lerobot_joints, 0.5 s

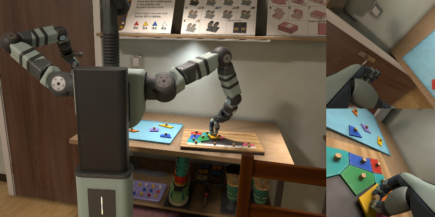R joints 140 51 -39 100 -36 -17 -76, 384 -469 826, -2 4 -100, 88 47 0, 7, tips 12 29 105, 20 48 106, 6 48 105, -9 34 54. L joints 167 58 45 120 72 -12 -34, 441 298 1117, 0 0 -100, -100 0 0, 81, tips 13 10 103, 18 -89 104, 3 -89 105, -11 -90 102. Torso joints 705. Base. Camera -1097 -281 1364, 96 6 -26, 6 -100 2
{"right_j1.pos": 140.0, "right_j2.pos": 50.8, "right_j3.pos": -39.3, "right_j4.pos": 99.6, "right_j5.pos": -35.8, "right_j6.pos": -16.9, "right_j7.pos": -76.1, "right_grip.pos": 8, "right_thumb_x.pos": 11.8, "right_thumb_y.pos": 28.9, "right_thumb_z.pos": 104.7, "right_index_x.pos": 20.2, "right_index_y.pos": 48.4, "right_index_z.pos": 105.8, "right_middle_x.pos": 5.6, "right_middle_y.pos": 48.2, "right_middle_z.pos": 105.2, "right_ring_x.pos": -8.6, "right_ring_y.pos": 33.6, "right_ring_z.pos": 54.1, "left_j1.pos": 166.9, "left_j2.pos": 58.4, "left_j3.pos": 44.9, "left_j4.pos": 120.4, "left_j5.pos": 71.8, "left_j6.pos": -12.1, "left_j7.pos": -34.1, "left_grip.pos": 100, "left_thumb_x.pos": 12.6, "left_thumb_y.pos": 10.3, "left_thumb_z.pos": 103.3, "left_index_x.pos": 17.7, "left_index_y.pos": -89.0, "left_index_z.pos": 104.3, "left_middle_x.pos": 3.4, "left_middle_y.pos": -89.5, "left_middle_z.pos": 105.3, "left_ring_x.pos": -10.6, "left_ring_y.pos": -90.1, "left_ring_z.pos": 102.1, "t1.pos": 704.5, "forward.pos": 0.0, "left.pos": 0.0, "turn_left.pos": 0.0}

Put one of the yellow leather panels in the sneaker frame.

{"right_j1.pos": 139.5, "right_j2.pos": 50.8, "right_j3.pos": -38.7, "right_j4.pos": 99.5, "right_j5.pos": -35.7, "right_j6.pos": -16.8, "right_j7.pos": -76.4, "right_grip.pos": 0, "right_thumb_x.pos": 13.0, "right_thumb_y.pos": 33.6, "right_thumb_z.pos": 103.3, "right_index_x.pos": 19.8, "right_index_y.pos": 45.3, "right_index_z.pos": 104.9, "right_middle_x.pos": 5.5, "right_middle_y.pos": 47.5, "right_middle_z.pos": 105.4, "right_ring_x.pos": -8.6, "right_ring_y.pos": 33.6, "right_ring_z.pos": 54.0, "left_j1.pos": 166.9, "left_j2.pos": 58.4, "left_j3.pos": 44.9, "left_j4.pos": 120.4, "left_j5.pos": 71.8, "left_j6.pos": -12.1, "left_j7.pos": -34.1, "left_grip.pos": 100, "left_thumb_x.pos": 12.6, "left_thumb_y.pos": 10.3, "left_thumb_z.pos": 103.3, "left_index_x.pos": 17.8, "left_index_y.pos": -89.0, "left_index_z.pos": 104.3, "left_middle_x.pos": 3.4, "left_middle_y.pos": -89.5, "left_middle_z.pos": 105.3, "left_ring_x.pos": -10.6, "left_ring_y.pos": -90.1, "left_ring_z.pos": 102.1, "t1.pos": 704.5, "forward.pos": 0.0, "left.pos": -0.1, "turn_left.pos": 0.0}
